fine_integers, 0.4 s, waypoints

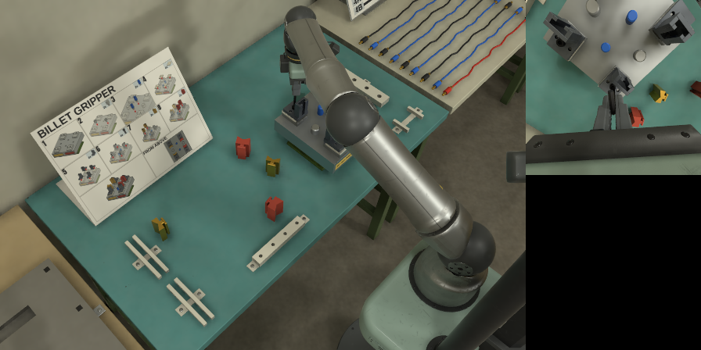R 627 -111 198, 0 0 -100, -74 67 0, 6. Base. Camera -17 663 1251, 40 -40 -82, -71 -71 0
62677,-11119,19759,12737,-28666,12,559,0,0,0

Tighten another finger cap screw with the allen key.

62807,-11235,19832,24458,-19653,56,22,5,-8,-1
